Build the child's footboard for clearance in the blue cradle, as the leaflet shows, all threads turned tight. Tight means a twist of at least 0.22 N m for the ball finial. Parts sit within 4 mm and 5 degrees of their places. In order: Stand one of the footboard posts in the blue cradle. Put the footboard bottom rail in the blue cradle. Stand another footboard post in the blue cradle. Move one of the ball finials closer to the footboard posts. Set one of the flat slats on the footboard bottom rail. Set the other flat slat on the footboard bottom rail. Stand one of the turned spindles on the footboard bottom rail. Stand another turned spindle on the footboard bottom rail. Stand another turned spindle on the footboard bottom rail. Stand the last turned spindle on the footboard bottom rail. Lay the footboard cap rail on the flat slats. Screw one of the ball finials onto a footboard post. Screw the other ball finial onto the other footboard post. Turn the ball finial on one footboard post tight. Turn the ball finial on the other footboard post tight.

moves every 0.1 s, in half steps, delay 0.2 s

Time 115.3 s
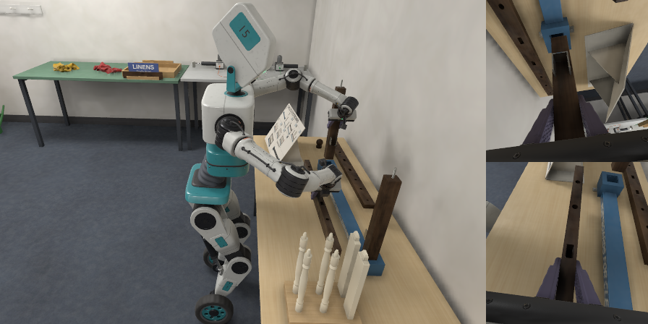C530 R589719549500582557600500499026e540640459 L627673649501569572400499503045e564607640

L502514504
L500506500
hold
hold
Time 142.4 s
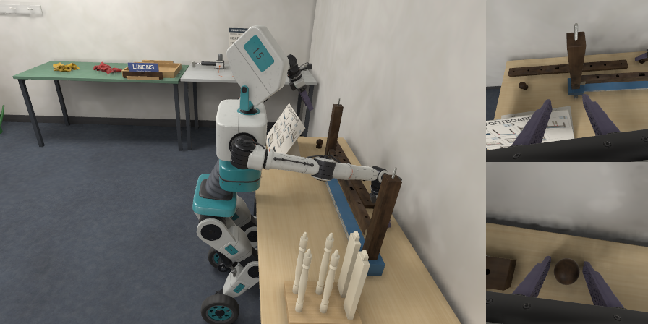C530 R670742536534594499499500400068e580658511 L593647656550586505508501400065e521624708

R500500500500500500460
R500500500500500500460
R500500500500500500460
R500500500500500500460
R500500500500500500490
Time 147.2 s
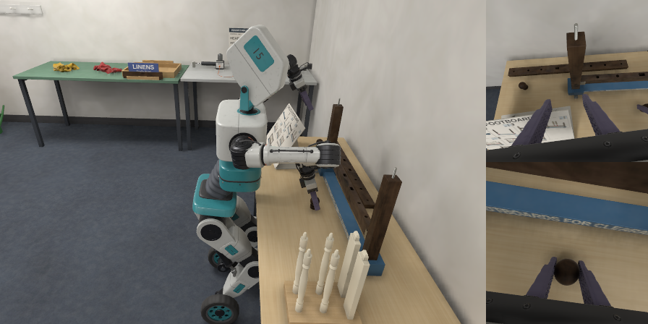C530 R595739559534594499498500400044e577636496 L593647656550586505508501400065e521624708

R500500500
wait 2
R502502499
R502504499
R500508500
R500508500
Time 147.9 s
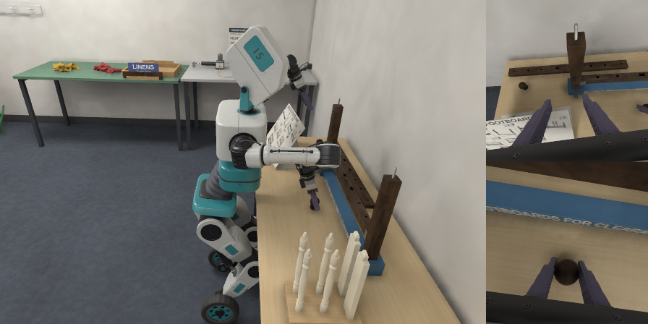C530 R595740559534594499498500400044e577636496 L593647656550586505508501400065e521624708

R500508500
R500510500
R500510500
R500506500
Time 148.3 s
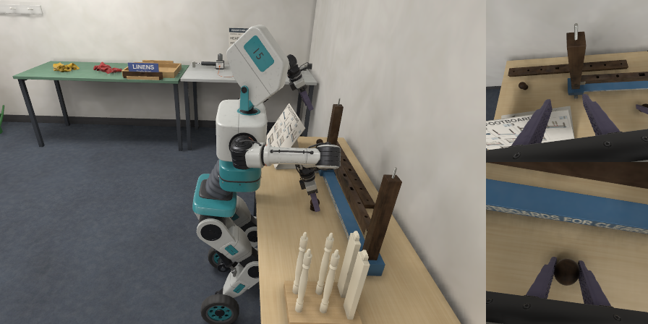C530 R595741559534594499498500400044e578638496 L593647656550586505508501400065e521624708

R500500500
hold
hold
hold
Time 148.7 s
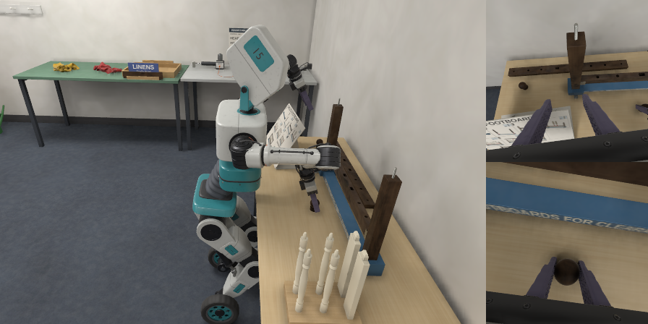C530 R595742559534594499498500400044e578638496 L593648656550586505508501400065e521624708

hold
hold
R497500499500500500524
hold
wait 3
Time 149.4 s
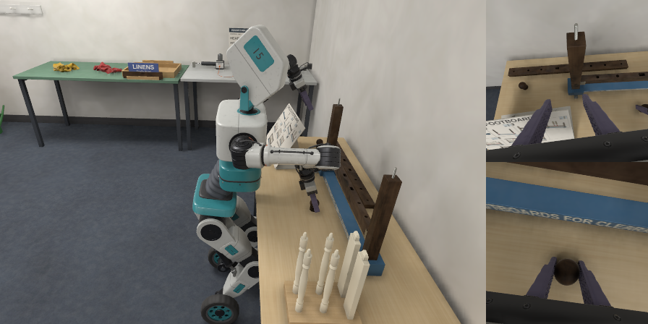C530 R595742559534594499498500400044e578638496 L593647656550586505508501400065e521624708

hold
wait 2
R500498500 L500498500
R500488500e500490500 L500488500e500488500
R500474500e500474500 L500474500e500474500
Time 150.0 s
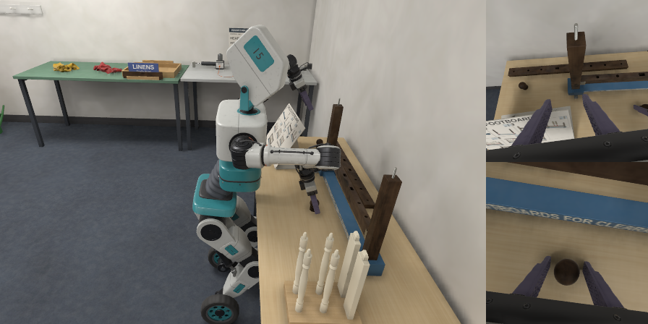C530 R595742559534594499498500400068e578638496 L593647656550586505508501400065e521624708

R500462500e500462500 L500462500e500464500
R500454500e499456498 L500454500e502458499
R500450500e499454498 L500450500e502454499
R500454500e500456500 L500454500e500454500
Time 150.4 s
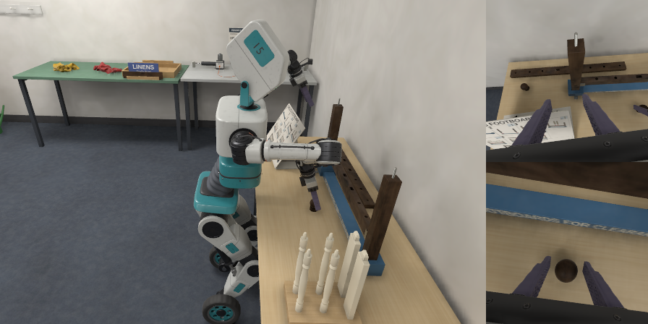C530 R595735559534594499499500400068e578633496 L593641656550586505508501400065e522619707

R500456500e500456500 L500456500e500456500
R500460500e500458500 L500460500e500458500
R500460500e500460500 L500460500e500460500
R500460500e500460500 L500460500e500462500
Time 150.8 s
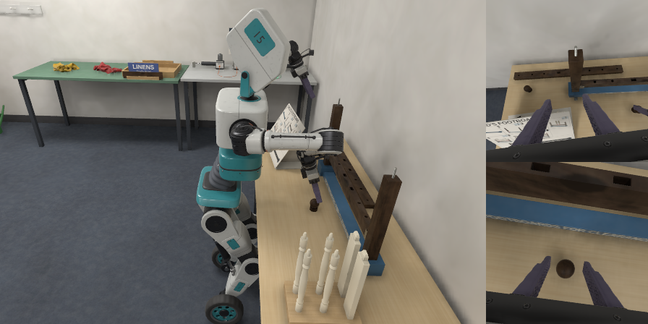C530 R595725559534594499498500400068e577623496 L593630655550586505508500400065e522608707

R500462500e500462500 L500462500e500462500
R502462499e500462500 L500462500e498462501
R503466501e501464502 L500466500e498464501
R500478500e502472504 L500478500e497470504
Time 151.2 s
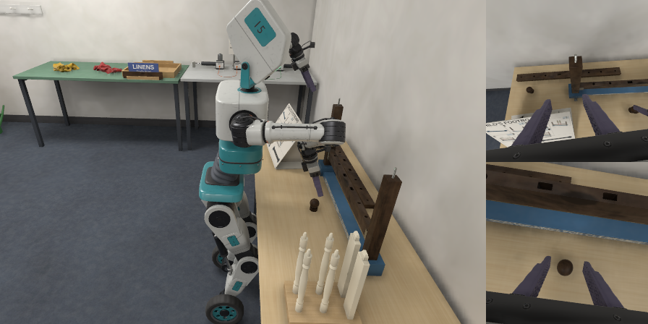C530 R595716559534594499498500400068e577614496 L593621655550586505508501400065e522600707

R498492501
hold
R500500500
L500496500
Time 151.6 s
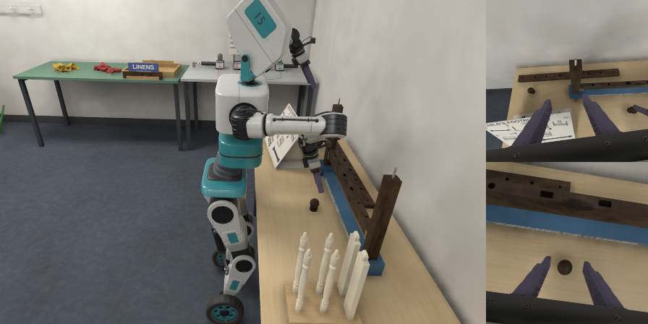C530 R595712559534594499498500400068e578608496 L593618656550587505508501400065e521593708

hold
R499498498500500500472
R499492489500504500500
R499484476503508501500
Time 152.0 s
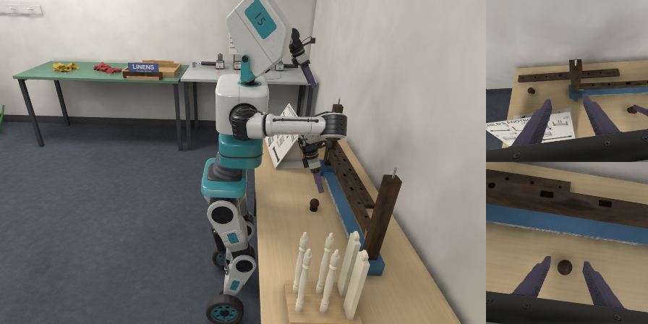C530 R595712559534594499498500400068e578608496 L593617656550586505508501400065e521594708

R500472453506516504500
R499464434507522505500
R497460421508526507500e457470416
R495458416508530507500e447470414
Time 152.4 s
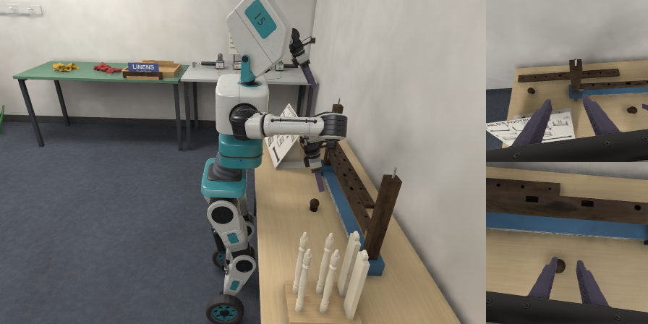C530 R595707551533594499489503401040e575606489 L593617656550586505508500400065e521594708

R495458411508532507500e437476413
R496458409509532509500e426480412
R497458411509530509500
R496458413509530509500e417512420
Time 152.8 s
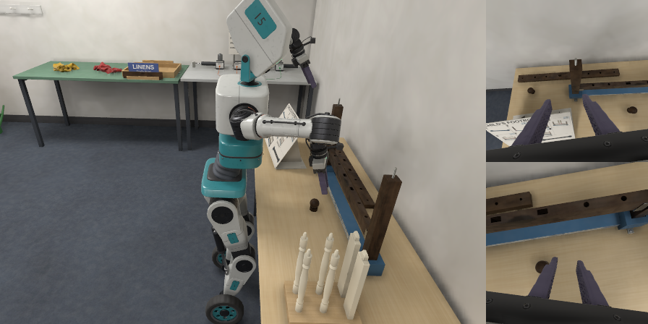C530 R594698532527596499467509406040e563600469 L593617656550586505508500400065e521594708

R496456413509532509500e413524427
R495458411508532507500
R493458417508530507500
R493456421508528507500
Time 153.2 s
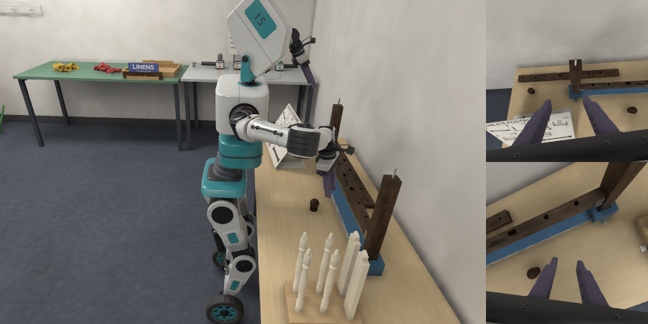C530 R593688512521598502445513418040e544602451 L593617656550586505508500400065e521594708

R495456422509528509500
R495458420509530509500
R492462419507530510500
R493466421507528510500
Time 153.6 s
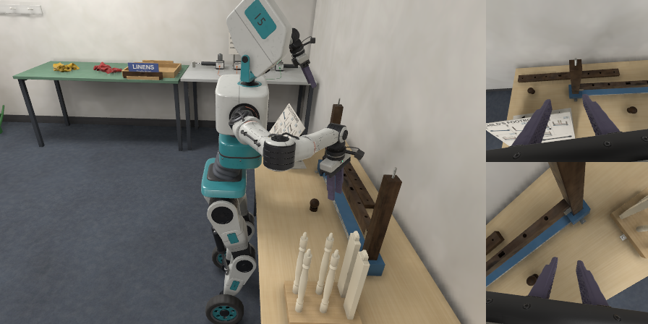C530 R591678494516599505427515433040e526606442 L593617656550586505508500400065e521594708

R496470419509528509500
R497474417510528511500
R497478412510528511500
R499482407510530511500
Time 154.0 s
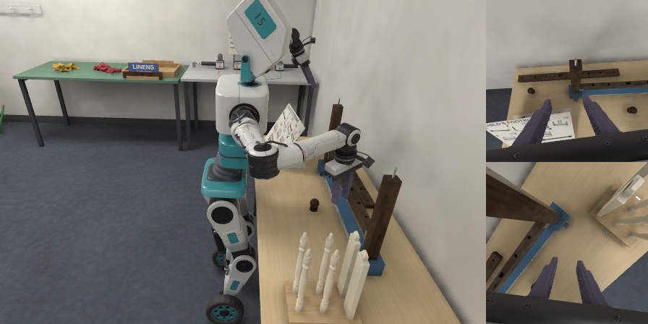C530 R589671476511599510413514452040e515611439 L593617656550586505508500400065e521594708

R500486404510530511500
R502490403510528511500
R502494403510528511500
R504498407508528512500e521482506
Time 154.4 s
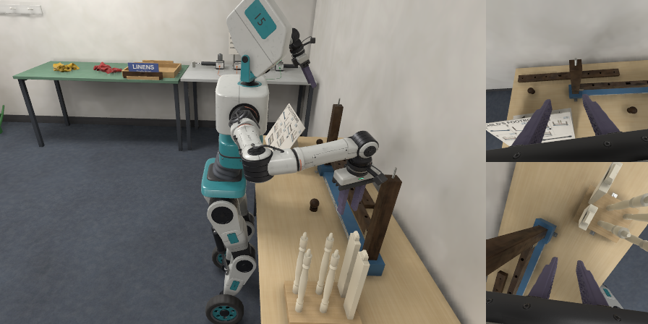C530 R589667456505598517404510474040e512613438 L593617656550586505508500400065e521594708

R504504416507528510500e527478505
R504510427504524509500
R504520449503516507500
R503524474502508504500
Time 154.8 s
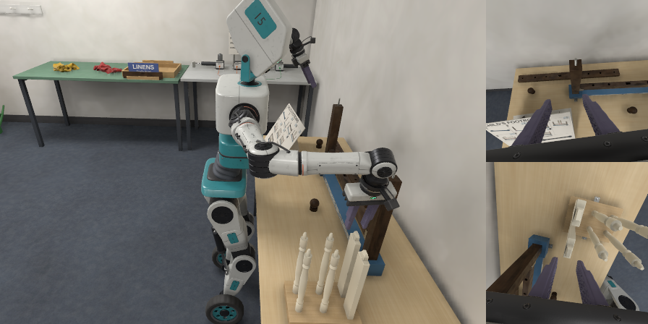C530 R589667436502597525400503496040e516610439 L593617656550586505508501400065e521594708

R502518490498504501500
R502510499
hold
hold
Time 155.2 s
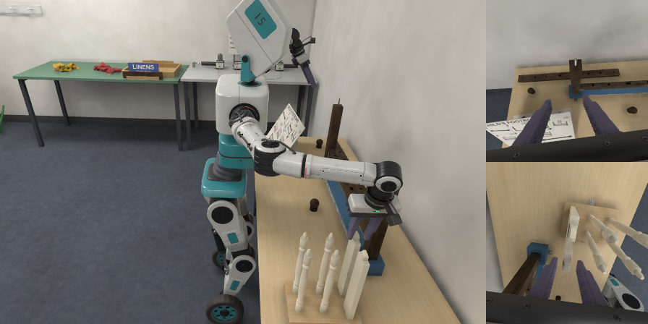C530 R590671431501596526400500502040e519609440 L593617656550586505508501400065e521594708

hold
R500510504
R500524509
R499544512
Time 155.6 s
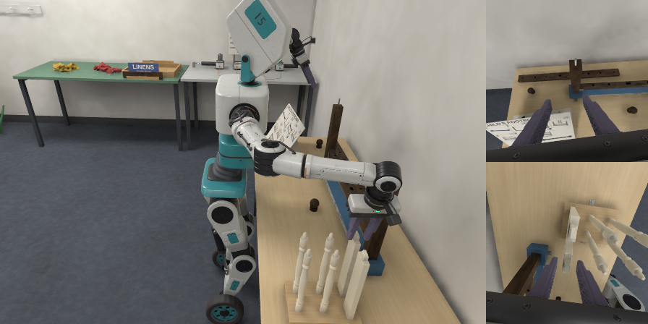C530 R590672431501597526400500502040e519610439 L593617656550586505508501400065e521594708

R498556514
R500552513
R501538511
R501520506
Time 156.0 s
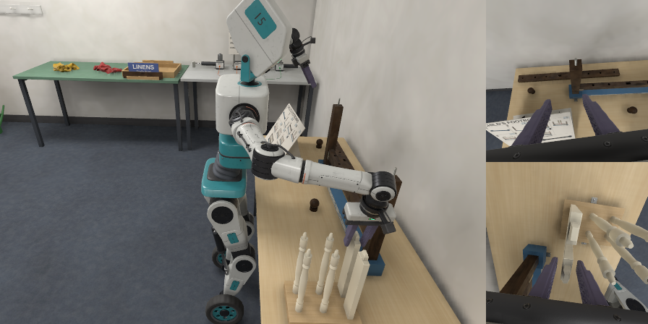C530 R590682434501597526400500502040e518612439 L593617656550586505508501400065e521594708

hold
hold
hold
R500500500500500500460
hold
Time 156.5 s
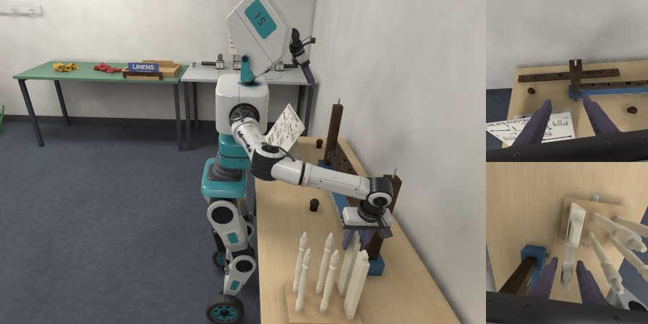C530 R590685435501597526400500502040e518613439 L593617656550586505508501400065e521594708

hold
hold
hold
hold
hold
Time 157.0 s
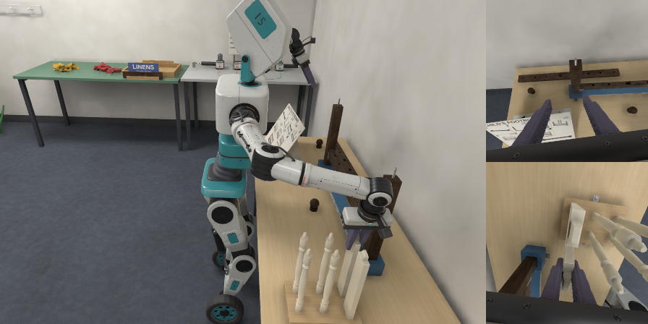C530 R590685435501597526400500502018e518613439 L593617656550586505508501400065e521594708

hold
R500492500
R500482500
R501466502
R501454506
R505448520
R509450536
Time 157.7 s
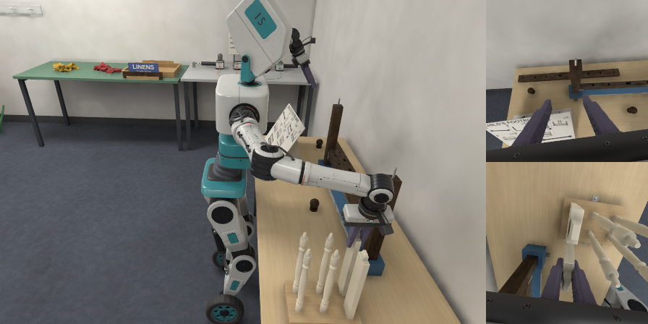C530 R590682435501597526400500502018e517612439 L593617655550586505508501400065e521594708

R513452558
R516456574
R520460582
R520462586e519476506
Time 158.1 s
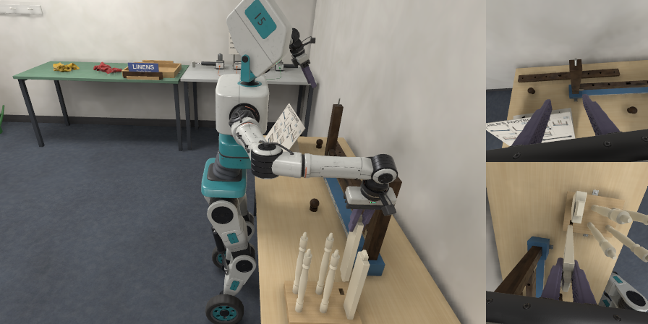C530 R592671443501597525400500502018e517611439 L593617655550586505508501400065e521594708

R520462591503500501500
R520462592
R521464590
R522464587
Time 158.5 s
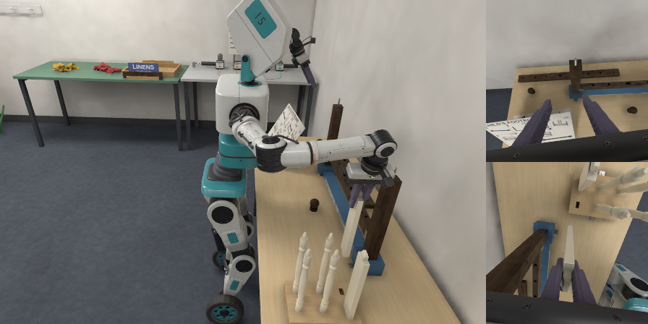C530 R596662462501597526400500502018e521606440 L593617655550586505508501400065e521593708

R520464586
R519464584e538464524
R520466582
R521468581
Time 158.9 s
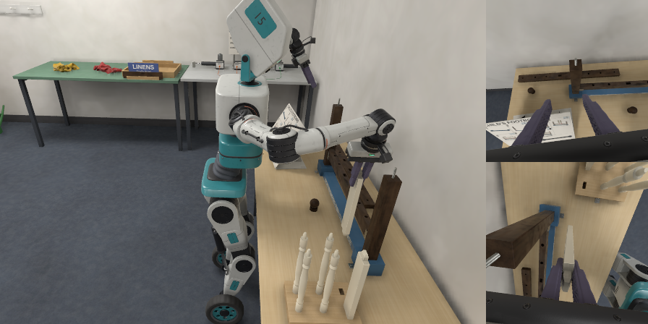C530 R601654482500597526400500502018e529601444 L593617656550586505508501400065e521593708

R521470585
R523470589
R523474589
R525478588e545468547
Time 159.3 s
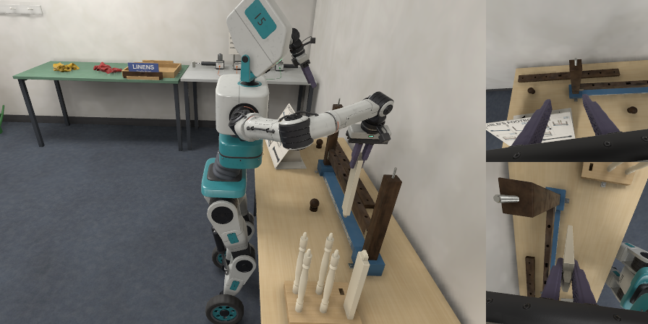C530 R606647501500597526400500502018e539593450 L593617655550586505508501400065e521594708

R526482590e545468551
R527482592
R526486590
R526490590
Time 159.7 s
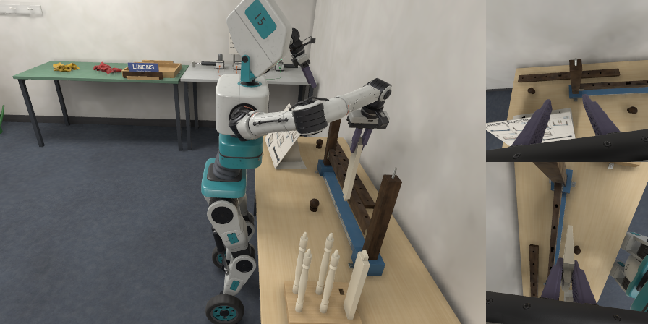C530 R611642521500597526400500502018e549586461 L593617656550586505508501400065e522594707

R526492590
R526494590
R526496590
R526496590
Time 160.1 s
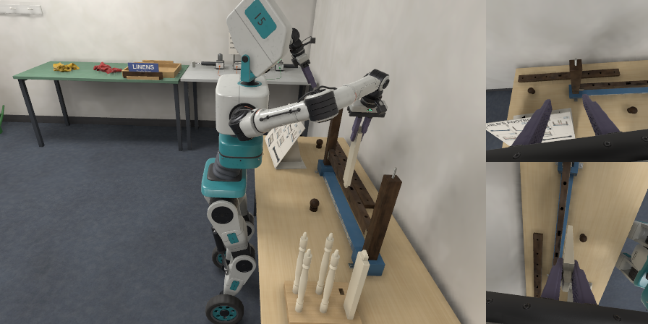C530 R617639541500597526400499502018e560582475 L593617656550586505508501400065e521594708

R526500590499500498500
R525504588
R522510578
R518516560
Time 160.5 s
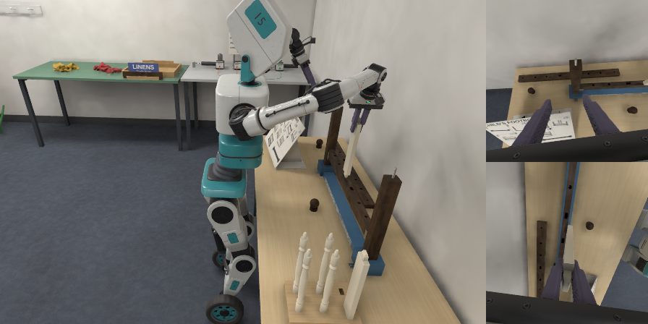C530 R623639561500597526400499502018e568581493 L593617656550586505508501400065e521594708

R513516536
R505516515
R502512504
R500506500
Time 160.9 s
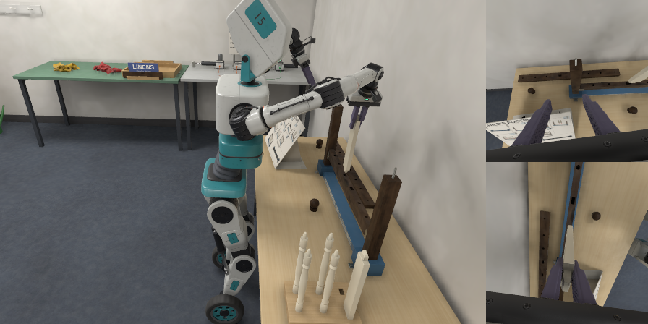C530 R627642575500597525400500501018e572584506 L593617656550586505508501400065e521594708

hold
hold
hold
R500500500
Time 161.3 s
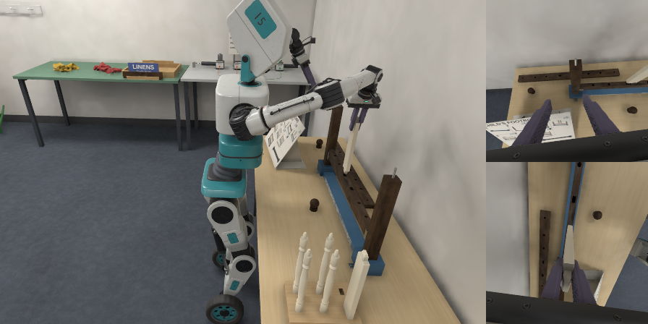C530 R627644575501597526400500502018e573584506 L593617656550586505508501400065e521594708

R502504499
R502508499
R501510497
R499510498
R500510500
R500510500
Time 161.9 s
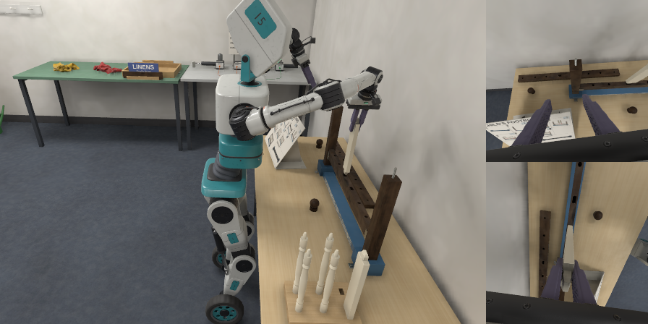C530 R627646575501597526400500502018e573585506 L593617656550586505508501400065e521594708

R500510500
R500510500
R500510500
R500510500
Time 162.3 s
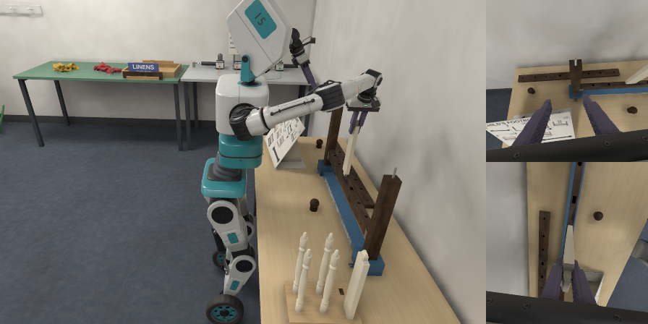C530 R627648575501597526400500502018e573586505 L593617656550586505508501400065e521594708

R500510500
R500510500
R500510500
R500510500
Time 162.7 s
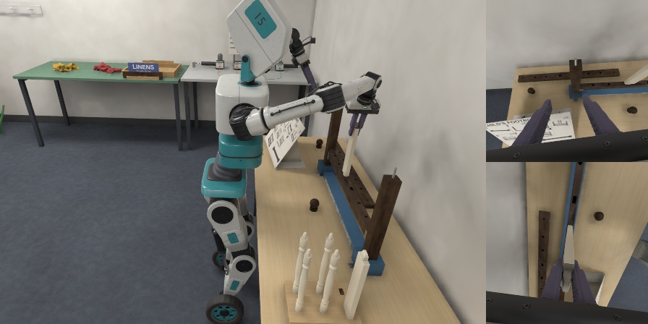C530 R627650575501597526400500502018e574587505 L593617656550586505508501400065e521594708

R500510500
hold
hold
R500500500
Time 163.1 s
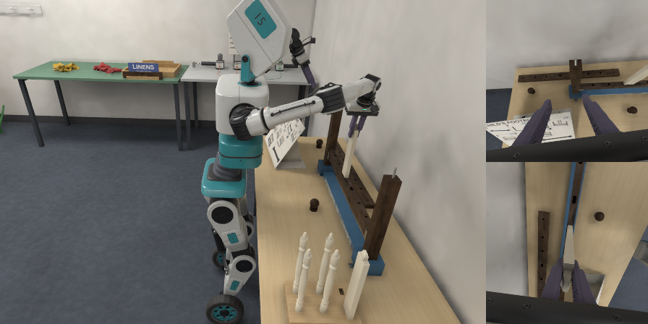C530 R627652575501597526400500502018e574588504 L593617656550586505508501400065e521594708

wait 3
R500500500500500500540
R500500500500500500540
R500500500500500500540
R500500500500500500540
R500500500500500500540
R500500500500500500520
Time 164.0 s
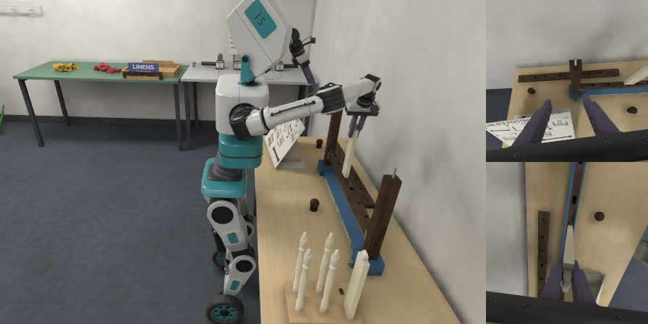C530 R627652575501597526400500502024e574588504 L593617656550586505508501400065e521594708

hold
hold
R500496500
R500488496
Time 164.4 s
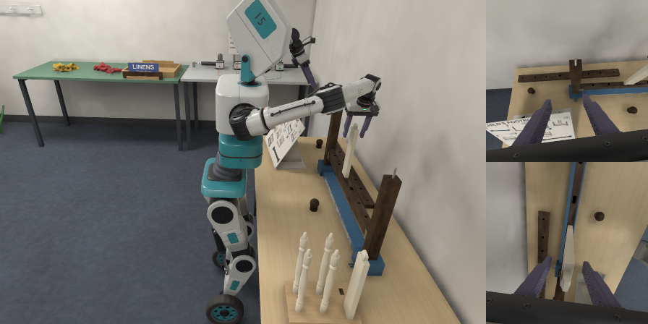C530 R627652575501597526400500502065e574588504 L593617656550586505508501400065e521594708

R500474491
R499450485
R497438475500498500500
R493444459500492500500
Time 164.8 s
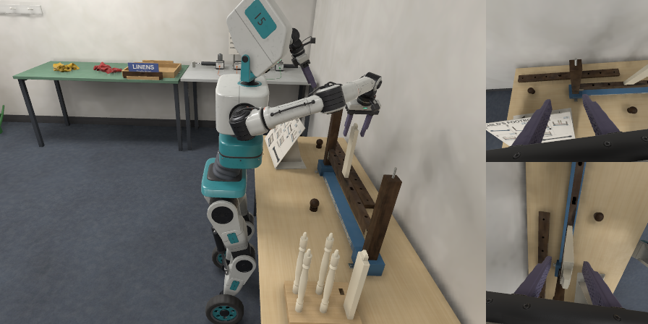C530 R627650574501597526400500502065e573587504 L593617656550586505508501400065e521594708

R489462441499486498500
R483482424496480497500
R478496413496476497500
R476506409496474495500
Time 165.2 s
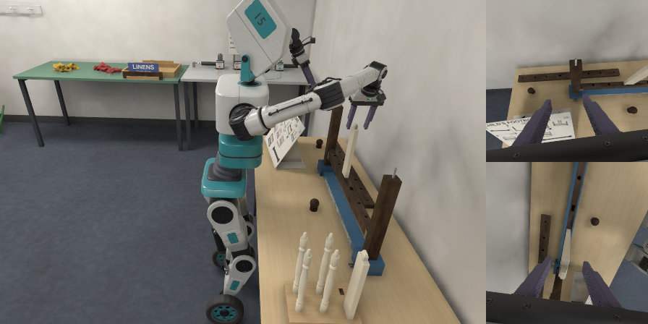C530 R626638565500597526400501496065e570582498 L593617656550586505508500400065e521594708

R476510409496472495500
R476512409496472497500
R476512409496472497500
R477512411494474496500
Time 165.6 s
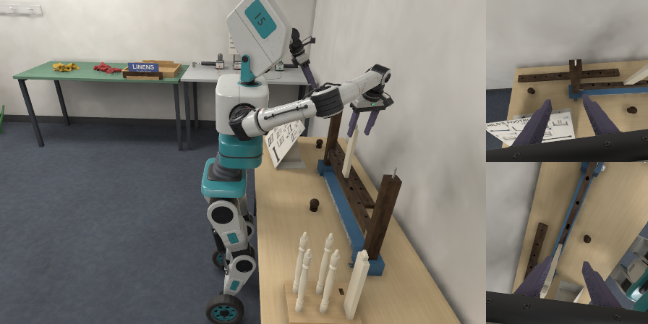C530 R621638545499597523403505476065e565583482 L593617656550586505508500400065e521594708

R477512411494474496500
R477514411496472495500e461512448
R477514411496472495500
R475512412494472496500
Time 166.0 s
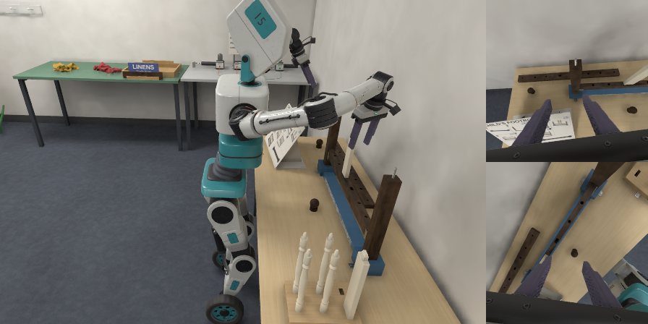C530 R615641525498598519410507456065e557587468 L593617656550586504508500400065e521594708

R476514409495470498500
R475514408495470498500
R474514406494470496500
R475512408494470496500
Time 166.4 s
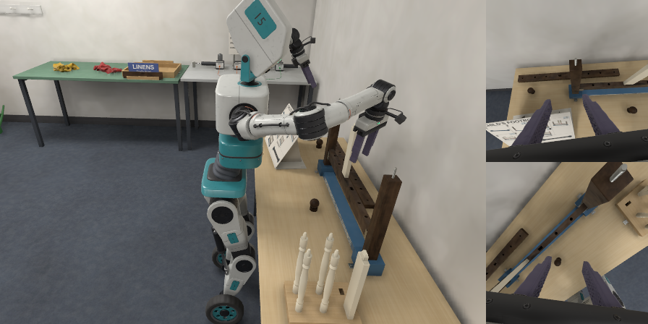C530 R610644505497599516423508437065e548591457 L593617656550586505508500400065e521594708

R477512411494472496500
R479516410494472496500
R479518410496472497500e459516475
R479518410496474497500
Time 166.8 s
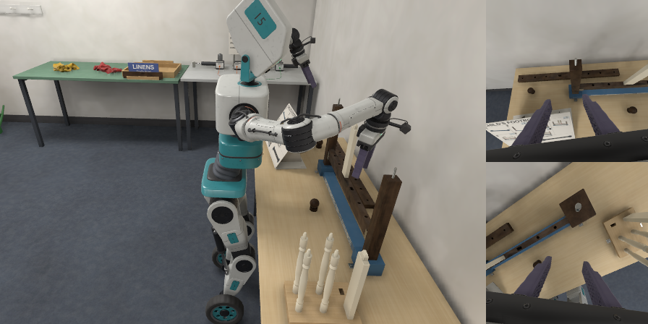C530 R604647485497599511439507421065e539597449 L593617656550586505508500400065e521594708

R480516409495474498500
R480520408495476498500
R480522408495476498500
R482522409495478498500
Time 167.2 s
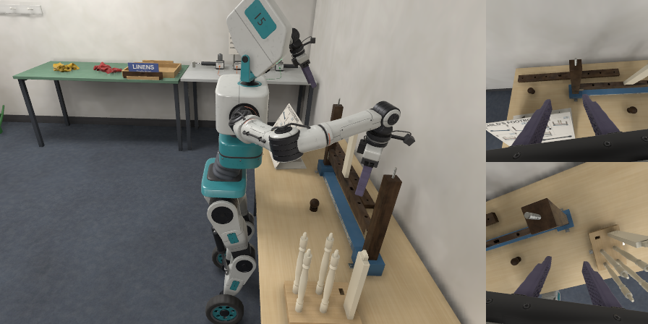C530 R599651464498600508457506410065e530601444 L593617656550586505508500400065e521594708

R482522409496478497500
R482524409496478497500
R482526409495478498500
R482528409495478498500
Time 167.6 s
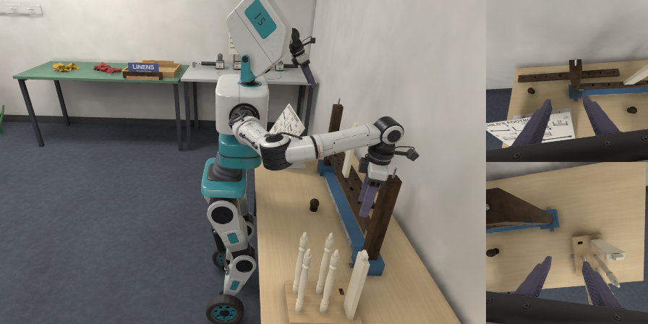C530 R595656444498600505474504404065e523606441 L593617656550586505508500400065e521594708

R484530412496480497500
R486534420496482497500
R488536435496486497500
R492534457497490499500
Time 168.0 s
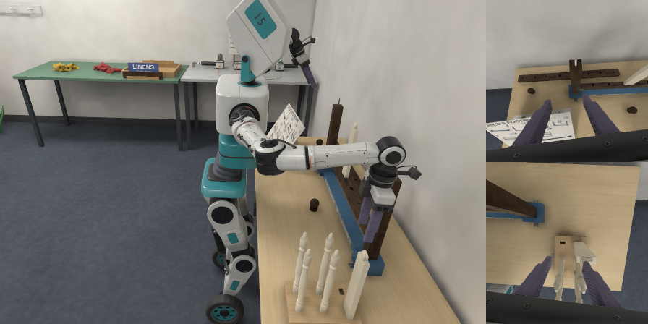C530 R591662423499600502490502401065e520609440 L593617656550586505508500400065e521594708

R498526477e498498501
R500518491
R502508499
hold
